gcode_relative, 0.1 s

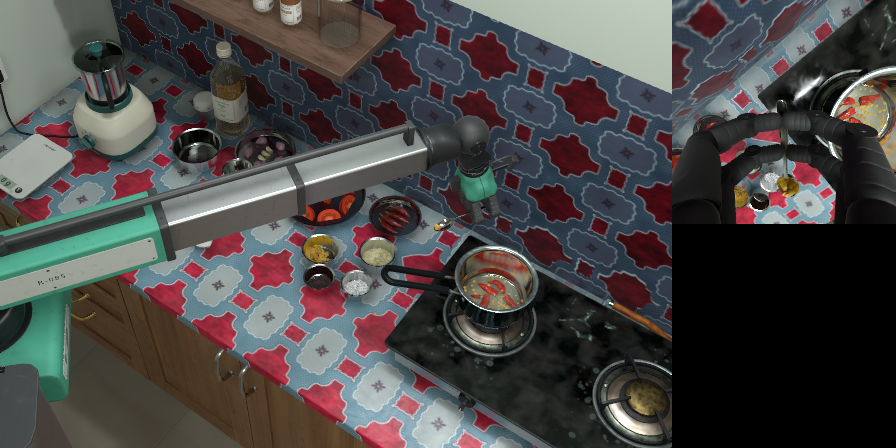R 256 -956 1060, 4 -21 -98, -99 -14 -1, 0, tips 18 -8 129, 18 6 129, -18 9 130, -18 -8 131. Camera -875 -470 2481, 62 -10 -78, -16 -99 0

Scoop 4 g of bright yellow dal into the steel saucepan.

G91 G1 X-15.3 Y-20.8 Z0.1 A-0.1 B0.0 C-0.7 S0.1
